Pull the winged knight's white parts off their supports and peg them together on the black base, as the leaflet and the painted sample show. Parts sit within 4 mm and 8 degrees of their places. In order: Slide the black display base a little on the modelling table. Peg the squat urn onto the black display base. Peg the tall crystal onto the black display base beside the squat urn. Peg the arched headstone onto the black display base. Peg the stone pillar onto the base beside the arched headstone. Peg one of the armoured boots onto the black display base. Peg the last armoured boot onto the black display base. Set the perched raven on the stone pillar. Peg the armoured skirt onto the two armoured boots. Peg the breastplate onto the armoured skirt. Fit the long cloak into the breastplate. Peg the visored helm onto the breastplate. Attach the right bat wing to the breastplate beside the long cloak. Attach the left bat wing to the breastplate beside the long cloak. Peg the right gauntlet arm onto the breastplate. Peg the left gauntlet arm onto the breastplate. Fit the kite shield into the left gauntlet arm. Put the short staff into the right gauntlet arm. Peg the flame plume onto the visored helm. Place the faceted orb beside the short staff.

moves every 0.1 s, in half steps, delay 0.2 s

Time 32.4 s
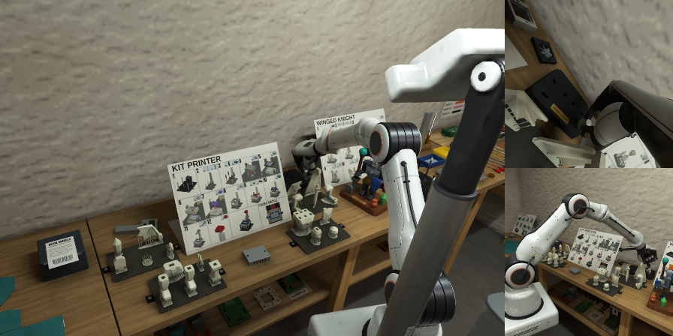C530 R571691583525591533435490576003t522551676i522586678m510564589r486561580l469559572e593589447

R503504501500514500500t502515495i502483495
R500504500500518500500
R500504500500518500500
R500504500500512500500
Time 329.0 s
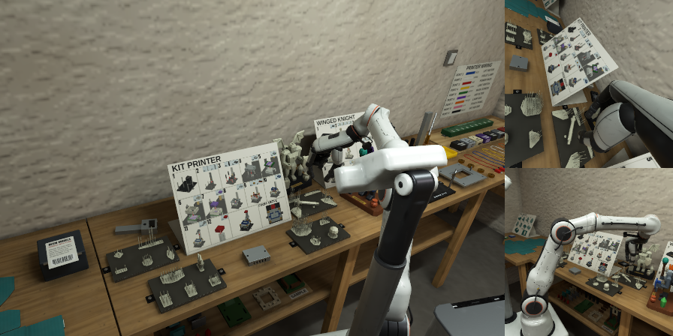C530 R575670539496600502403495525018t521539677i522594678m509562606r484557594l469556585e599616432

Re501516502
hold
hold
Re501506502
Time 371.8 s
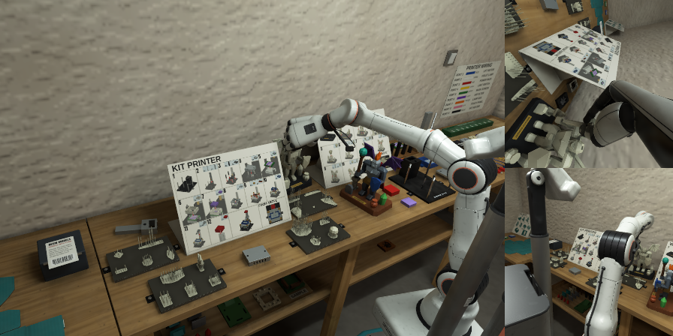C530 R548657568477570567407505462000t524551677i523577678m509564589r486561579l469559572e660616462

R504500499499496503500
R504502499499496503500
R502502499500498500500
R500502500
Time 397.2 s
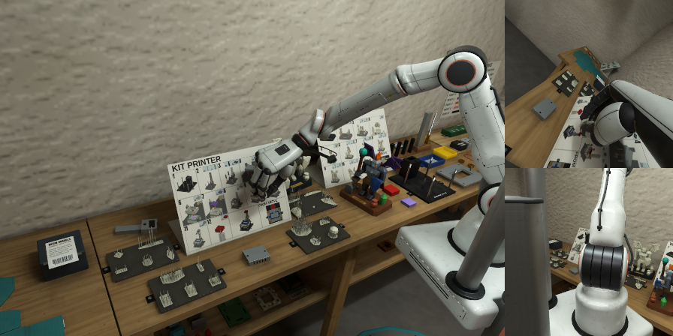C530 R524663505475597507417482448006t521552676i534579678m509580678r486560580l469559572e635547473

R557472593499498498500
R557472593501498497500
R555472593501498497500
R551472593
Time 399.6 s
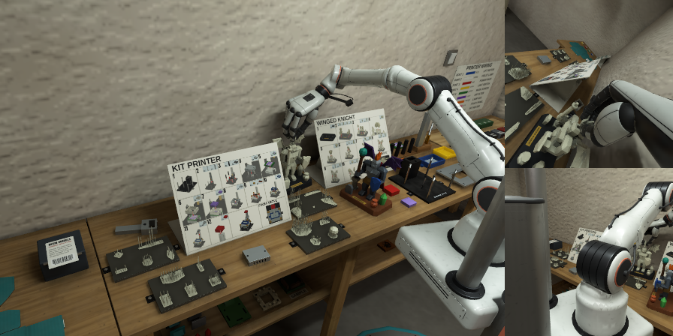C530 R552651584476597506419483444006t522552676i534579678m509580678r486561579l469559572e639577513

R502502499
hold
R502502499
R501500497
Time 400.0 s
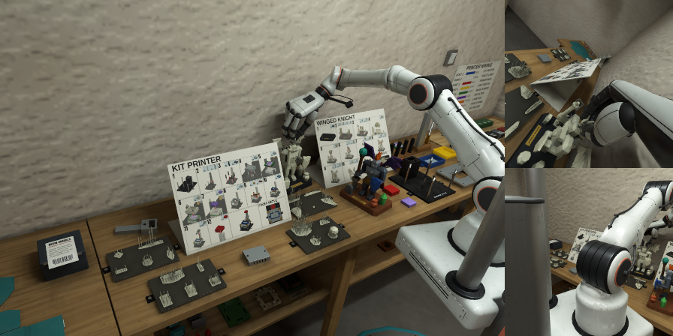C530 R552653585475597507419484443006t522552676i534579678m509580678r486561579l469559572e639577513

R502500495
R504498494
R505498496
R506498500
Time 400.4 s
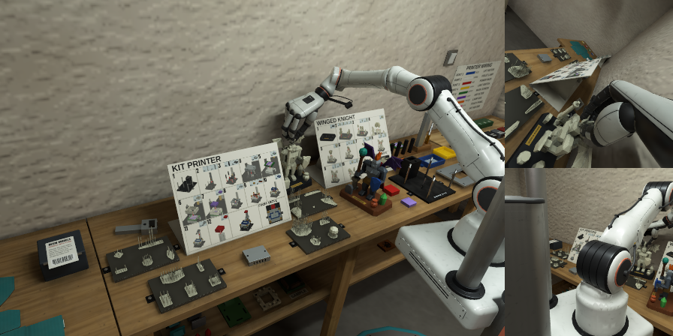C530 R552653584475597507419484443006t522552676i534579678m509580678r486561579l469559572e639576513

hold
R503498501
R501498502
R500500500
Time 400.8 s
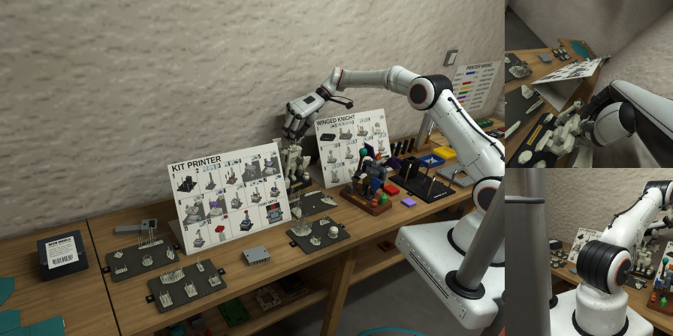C530 R553653584475597507419483443006t522552676i534579678m509580678r486561579l469559572e639576513

hold
R501498496
R503498497
R503500497
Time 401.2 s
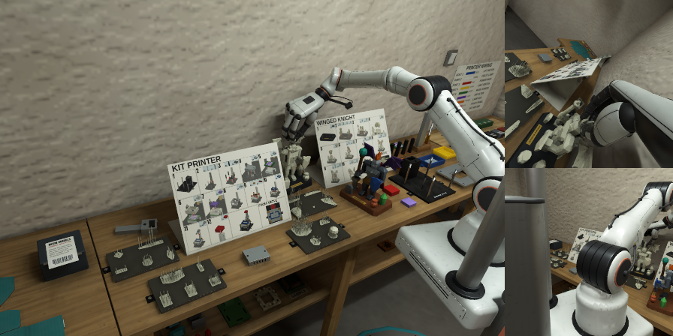C530 R552654585475597507419484443006t522552676i534579678m509580678r486561579l469559572e639577513

hold
hold
hold
hold
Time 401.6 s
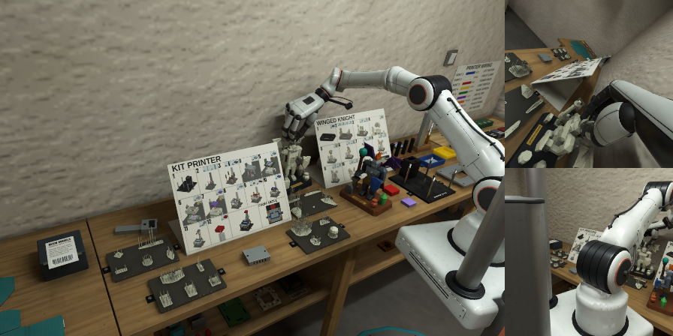C530 R552654584475597507419484443006t522552676i534579678m509580678r486561579l469559572e639577513

hold
R503496497
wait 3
R503502497
R503506497t504522492
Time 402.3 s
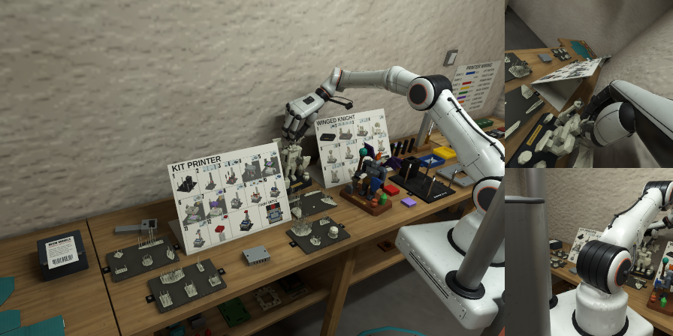C530 R552654584475597507419484443006t522552676i534579678m509580678r486561579l469559572e639576513

R501508497
R501506497
R503504497
hold
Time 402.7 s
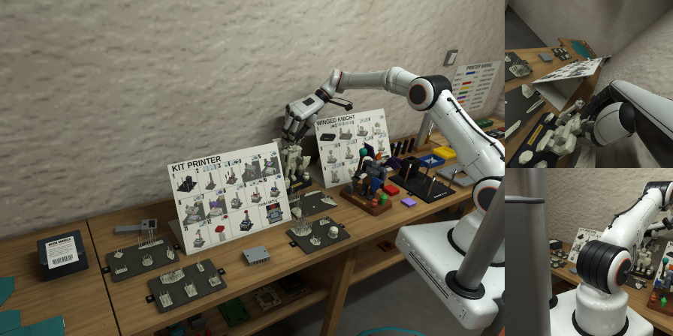C530 R552656584475597507419484443006t522552676i534579678m509580678r486561579l469559572e639577513

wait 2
R501498497t502511497i498494498m500495498
R503496497t501500500i500499500m500499500
Rt500499500i500501500m500501500
R503498497t500499500i500502500m500502500
Rt500499500i500502500m500502500
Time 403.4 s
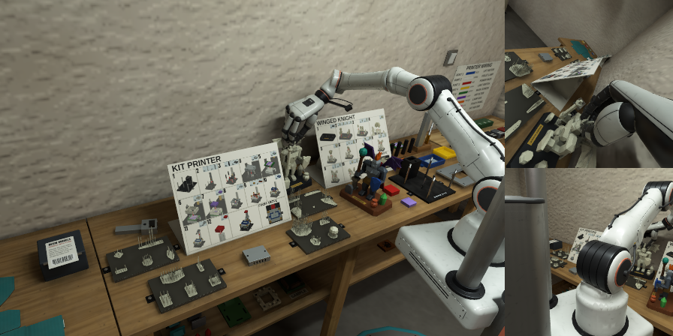C530 R552656584475597507419484443009t522550677i534580679m509580678r486561579l469559572e639576513

Rt500498500i500503500m500503500
Rt500491500i500509500m500509500r500498505l501498505
Rt500491500l500498504
Rt500495500r500497509l501497508
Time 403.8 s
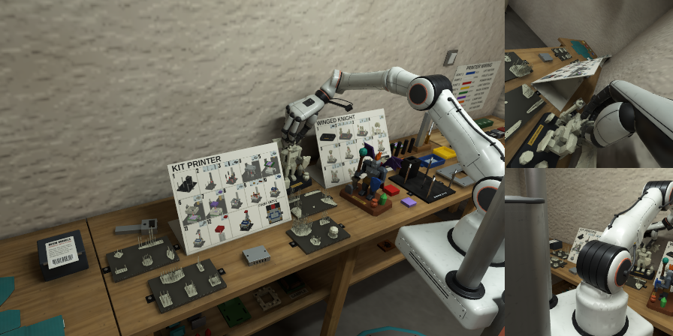C530 R552656584475597507419484443014t521548677i534583678m509584678r486561579l469559572e639576513

Rr500499506l501499504
R502494499t500501500r500500505
R502476499r500500503l500500502
R503456497t500498500i500503499m500502499r500500503
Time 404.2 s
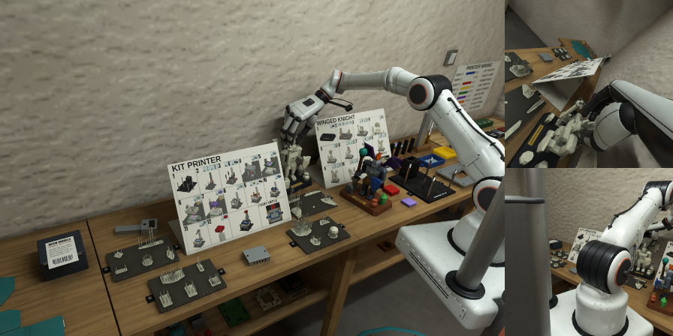C530 R552655584475597507419484443028t521541677i534590678m509591678r486558589l469556580e639576513

R503440497t500494500i500507499m500506499r500500503l500500502
R506440492i500506500r500499502l501500502
R516470465499500498500r500499502l501500502
R527508436497500497500l501500502
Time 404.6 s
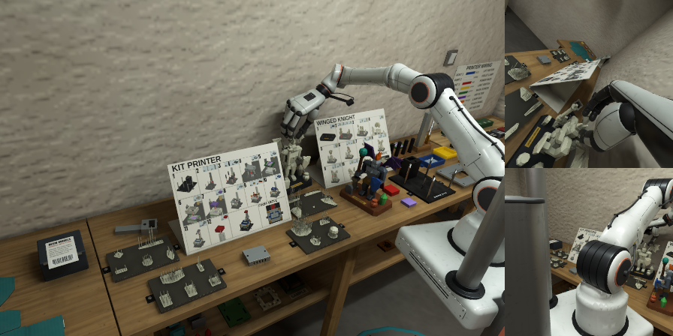C530 R553645583475597507419484443038t521537677i534596678m509596677r486558593l469556582e640573511

R533532417498500494500
R536540412498502494500
R536544407497502492500
R537544409497502491500
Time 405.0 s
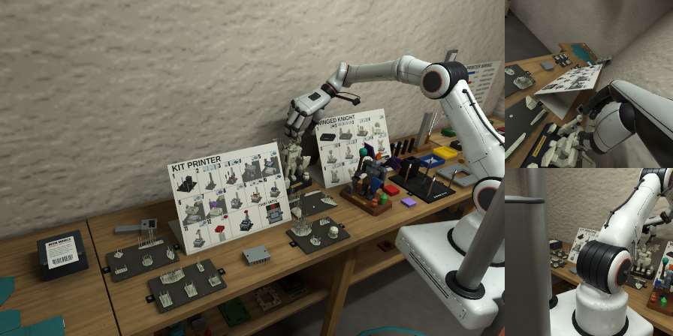C530 R559650567478597506418485444040t521536676i534597678m509597677r486557594l470556584e644559500

R537546409497502491500
R535544410497502491500
R535544410497500491500
R535544410497500491500
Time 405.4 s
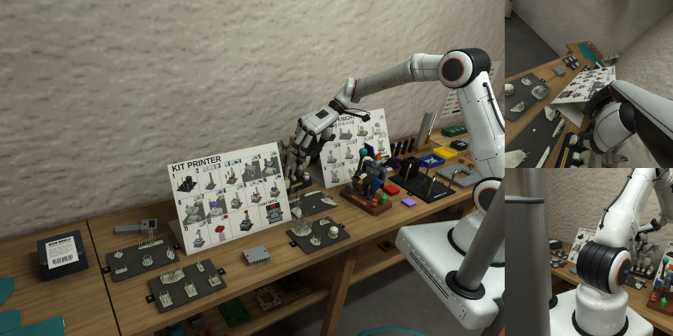C530 R566661548485599505416490446040t521536676i534597678m509597677r486557594l470556584e648549489

R536546412495502491500
R536544412495502491500
R535544410497502491500
R535546410497502492500
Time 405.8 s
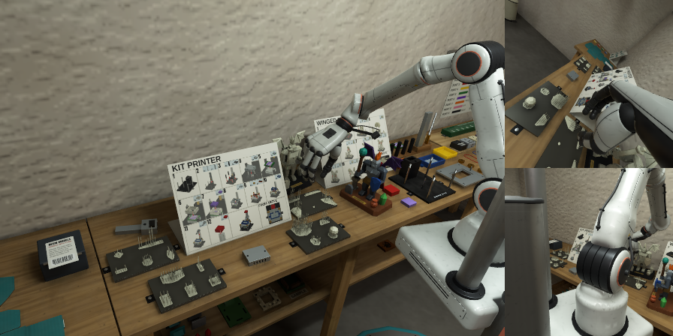C530 R574671529491600503415494448040t521536676i534597678m509597677r486557594l470556584e650544481

R536546412497502492500
R536546414497502492500
R531542424498500494500
R527538436497500497500
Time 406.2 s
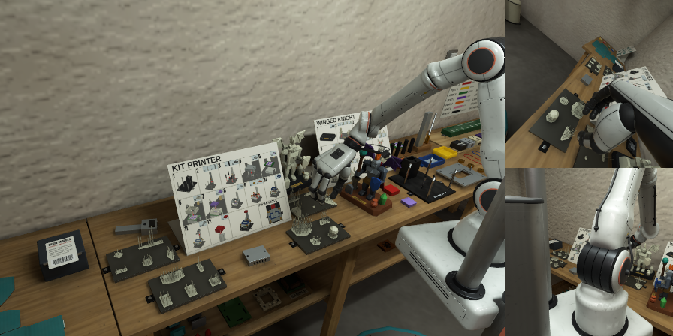C530 R580681512497600502414499449040t521536676i534597678m509597677r486557594l470556584e652541475

R518528454
R512520473499500498500
R506512487
R504504494
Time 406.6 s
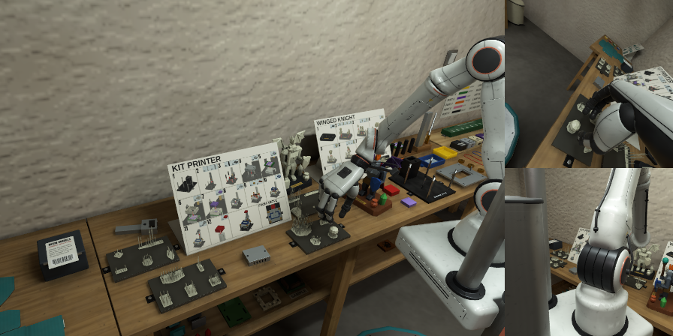C530 R585688499499600501414500450040t521536676i534597678m509597677r486557594l470556584e651541473

hold
hold
hold
hold
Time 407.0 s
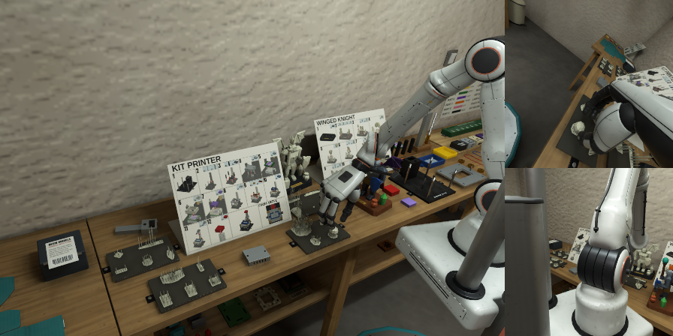C530 R586689498500600501414501449040t521536676i534597678m509597677r486557594l470556584e651541473

hold
R501500502
hold
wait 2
R502510499
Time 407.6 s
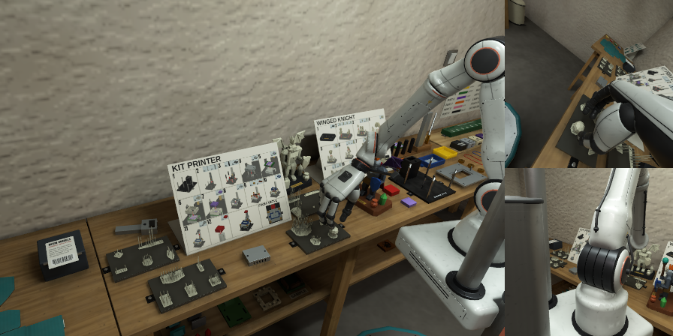C530 R585690499500600501414501449040t521536676i534597678m509597677r486557594l470556584e650541474

R502524499
R501534497
R502538499
R504536499
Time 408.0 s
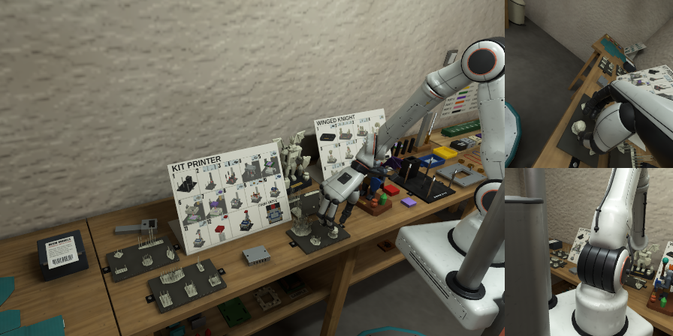C530 R585693499500600501414501449040t521536676i534597678m509597677r486557594l470556584e648543477

R504526499
R502512499
hold
hold
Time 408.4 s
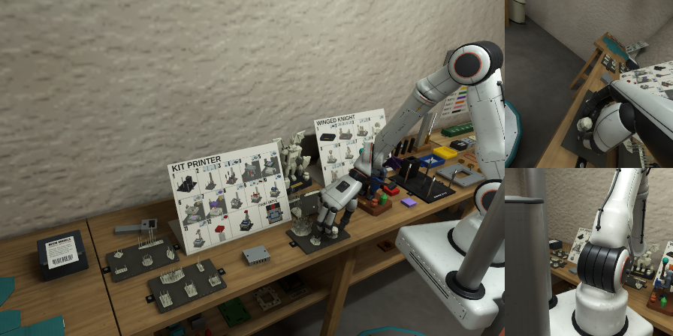C530 R586701498500600501414501449040t521536676i534597678m509597677r486557594l470556584e644546481

Rt500503500i500497500m500498500
Rt500505500i500495500m500496500
Ri500495500
Rt500504500i500495500m500496500
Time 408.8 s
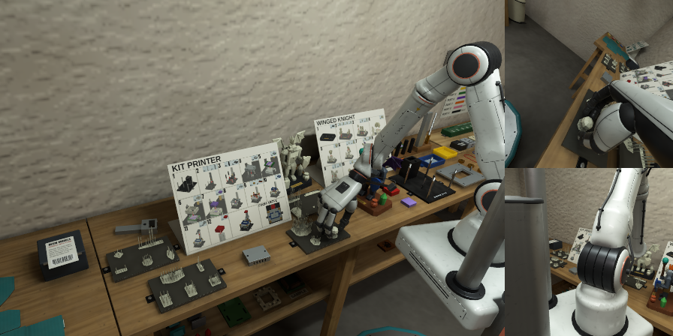C530 R585700498500600501414501449035t521538676i534594678m509595677r486557594l470556584e644546481

Rt500504500i500495500m500496500
Rt500504500i500495500m500496500
Rt500504500i499494500m500496500
Rt500499500i499499500m500501500
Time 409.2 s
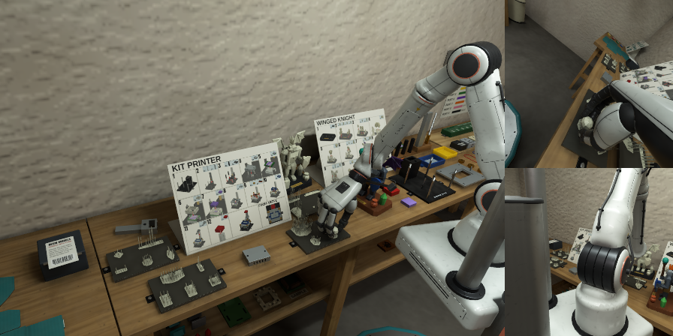C530 R585700498500600501414501449025t522543677i534588678m509590678r486557594l470556584e644546481

Rt500508498i499496498m500497499r500500498l500500499
Rt501517495i499492497m500493497r500500496l500500496
Rr500500496l501500496
Ri499492498r500500496l501501496
Rr500500496l501501497
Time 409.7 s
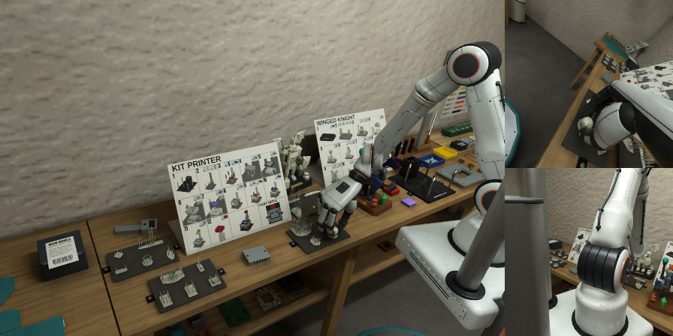C530 R586701498500600501414501449022t521545676i534587678m509589677r486557590l470556581e644546481

Rr500500496l501501497
Rr500501496l500501497
R502496499r499501496l500501497
R502484499
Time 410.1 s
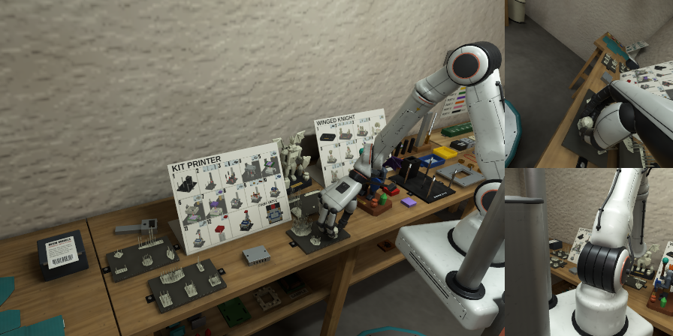C530 R586701498500600501414501449022t521545676i534587678m509589677r486557586l470557577e644546481

R502468499r499501496l500501497
R502460499t502515496i498491498m499493498
R504462499r500502498l500501498
R502478499t502516495i498491497m499492497r500502499
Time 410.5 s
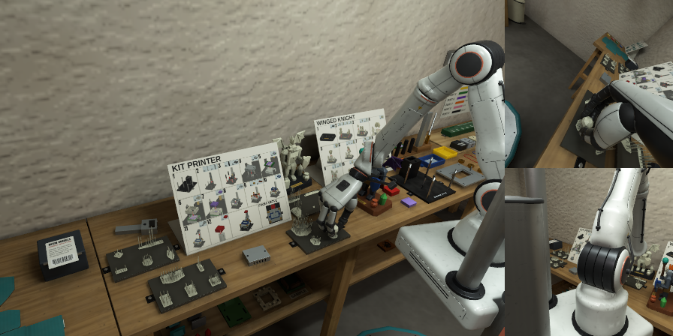C530 R585695499500600502414500450022t521545676i534587678m509589677r486558581l469559573e647543477

R502492499r500502499
Rt502518495i498490497
Ri498490497
R501496502t502519495m500492497
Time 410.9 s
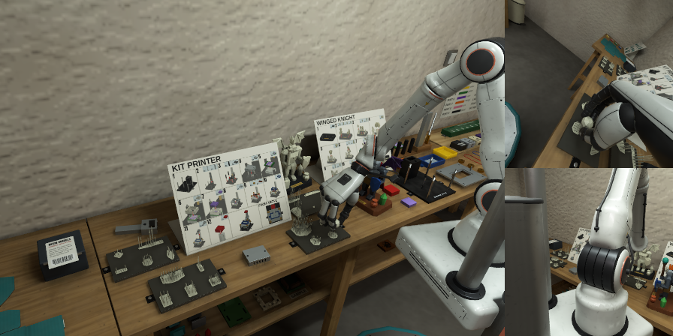C530 R585692498500600501414501449021t521545676i534587678m508588677r486560580l469559572e649542475

R496484512i498489496
R488472527t502519494
R478460548500498500500
R469452563500496500500t502520494
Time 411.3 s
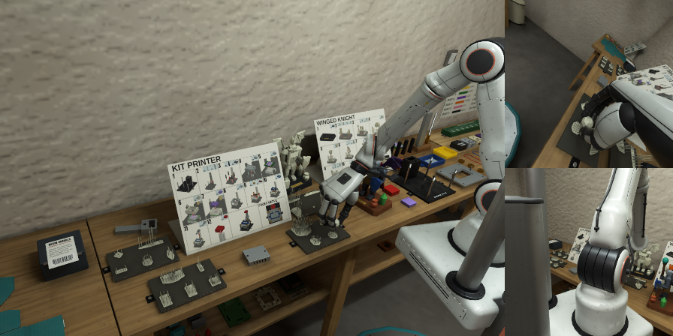C530 R584689501500600501414501450021t521545676i534586678m508588677r486560580l469559572e650542475

R463448572500494500500m500491496
R463448576500494500500
R461448579500496500500
R461450579502496499500
